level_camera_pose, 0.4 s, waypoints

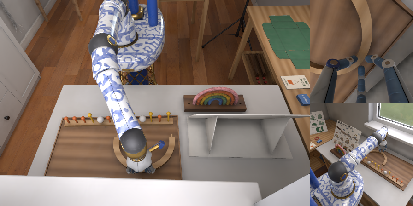R -85 786 267, 0 100 3, 0 3 -100, 23, tips 0 -20 147, 17 10 147, -17 10 146. Base. Camera 836, -4 81 59, 100 4 0
R479696317500600503500503400023t500500500i500500500m500500500 B500500500

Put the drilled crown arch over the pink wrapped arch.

R479704316500600502500502400043t500490500i509505500m491505500
